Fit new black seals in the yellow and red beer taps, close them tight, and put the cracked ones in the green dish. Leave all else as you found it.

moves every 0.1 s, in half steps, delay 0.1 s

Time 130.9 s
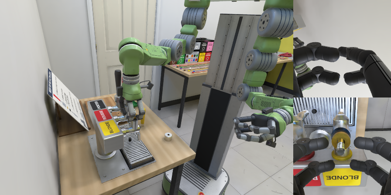C527 R489591387500600500546500411033t519475631i518524631m482520629r482479629e531536451 L575578347409516461532466412000t500500647i518489608m482489608r482511608e640586446

hold
Rr500499501
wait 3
R500492503
R500480503
R501462502
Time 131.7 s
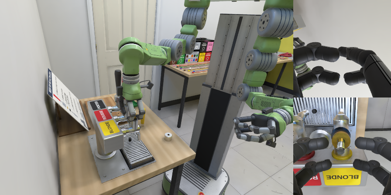C527 R489590387500600500546500411034t519475631i518525630m482524630r482476631e531536451 L575579347409516461532466412000t500500647i518489608m482489608r482511608e640586446

R503446503
R514438501
R537444501e517470499 Le499500496
R565472509
R588512528
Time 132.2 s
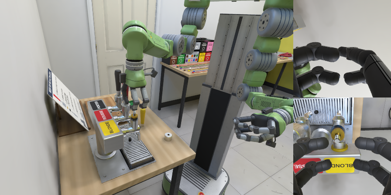C527 R493578386500600500546500411034t519475631i518525630m482524630r482476631e533530451 L575578347409516461532466412000t500500647i518489608m482489608r482511608e640586446

R594552547
R584578560
R570592569
R563600572
R557602572
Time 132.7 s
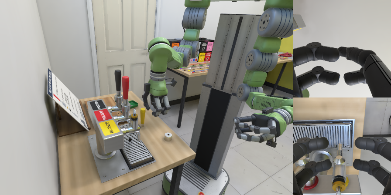C527 R516596401499600499546500411034t519475631i518525630m482524630r482476631e550551469 L575578347409516461532466412000t500500647i518489608m482489608r482511608e640586446

R555602572
R553598570
R549594568
R543584561
R537570550
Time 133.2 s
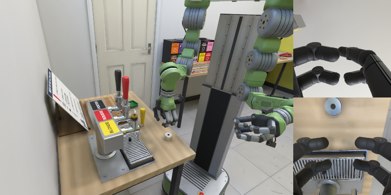C527 R528619417500600500546500411034t519475631i518525630m482524630r482476631e558565485 L575578347409516461532466412000t500500647i518489608m482489608r482511608e640586446

R526552538
R516534526e512508527
R510520515
hold
hold
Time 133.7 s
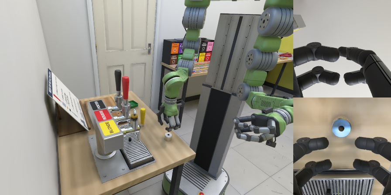C527 R533630424500600500546500411034t519475631i518525630m482524630r482476631e563570495 L575579347409516461532466412000t500500647i518489608m482489608r482511608e640585446

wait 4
R500498500
hold
hold
R500500503
hold
Ri500500501m500501501r500499500
Rt499495505i500505506m500506506r500494505
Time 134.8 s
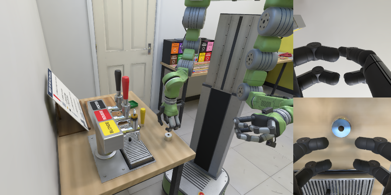C527 R533630424500600500546500411034t519475631i518525630m482524630r482476631e563570495 L575578347409516461532466412000t500500647i518489608m482489608r482511608e640585446

Rt499480514i500520515m500521515r500479514
Rt500466516i500537516m500538516r500462516
Rt500460509i500541509m500541509r500459509
Ri500528501m500528501r500472502
Rt500486499r500487499
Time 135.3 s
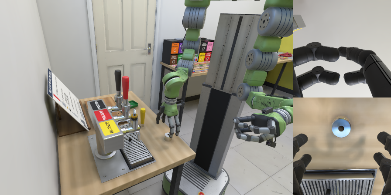C527 R533630424500600500546500411117t518434648i518567648m482567648r482433648e563570495 L575578347409516461532466412000t500500647i518489608m482489608r482511608e640585446

Rt500495499
hold
Rt500503500i500497500m500497500r500503500
R501502502t500509500i500491500m500491500r500509500
R501504502t500512500i500488500m500488500r500511500
R500506503t500510500i500489500m500489500r500511500
R500506503t500507500i500489500m500489500r500510500
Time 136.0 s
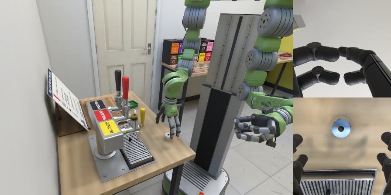C527 R533630423500600500546500411113t518435647i518564647m482564647r482435647e563570495 L575578347409516461532466412000t500500647i518489608m482489608r482511608e640585446

R500508503t500505500i500489500m500489500r500510500
R501506502t500505500i500489500m500489500r500510500
R501506502t500506500i500489500m500489500r500510500
R500506503t500507500i500489500m500489500r500510500
R500506503t500508500i500489500m500489500r500511500
